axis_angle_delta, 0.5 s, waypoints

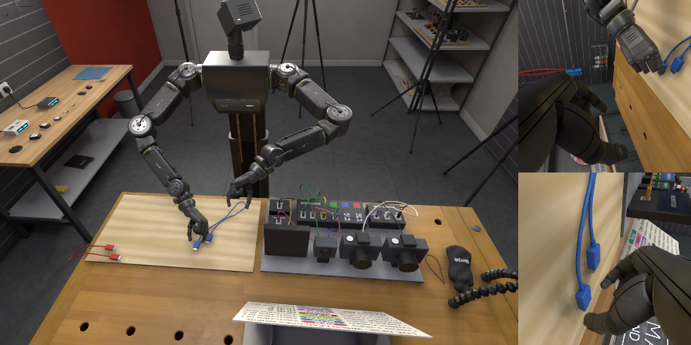R 648 -101 36, 76 -9 -64, 11 99 0, 22, tips 13 15 104, 13 62 105, 5 36 62, -8 34 56, -18 33 50. L 613 63 203, 75 -6 -66, 0 100 -10, 30, tips 12 -10 105, 13 -69 105, 5 -37 62, -8 -34 55, -18 -33 49. Base. Camera 1230 216 925, -73 -9 -68, -9 100 -4

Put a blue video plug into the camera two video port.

right position: -0.1 0.0 -1.6; rotation: -0.19 -0.02 0.98 0.3; gripper: 1.1; thumb: 0.0 0.7 0.0; index: 0.0 -0.8 0.0; middle: 0.0 0.1 -0.1; ring: 0.0 0.0 -0.1; little: 0.0 0.0 0.0
left position: 0.0 -0.1 0.0; rotation: -0.72 -0.68 -0.15 0.1; gripper: 3.0; thumb: 0.0 0.0 0.0; index: 0.0 0.0 0.0; middle: 0.0 0.0 0.0; ring: 0.0 0.0 -0.1; little: 0.0 0.0 0.0
base: 0.0 0.0 0.0
